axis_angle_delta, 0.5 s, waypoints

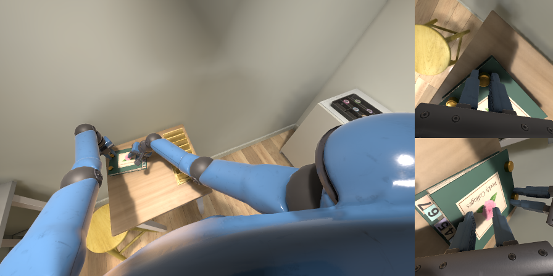R 610 218 849, 25 67 -70, 24 66 71, 30. L 667 337 840, 0 0 -100, 49 -87 0, 20. Base. Camera 94 -26 1620, 52 -20 -83, -36 -93 0

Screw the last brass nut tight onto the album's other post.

right position: -0.3 -0.1 -1.1; rotation: -0.59 0.80 0.12 0.8; gripper: 3.2
left position: 0.2 0.1 0.0; rotation: 0.01 0.03 1.00 20.0; gripper: 3.0
base: 0.0 0.0 0.0
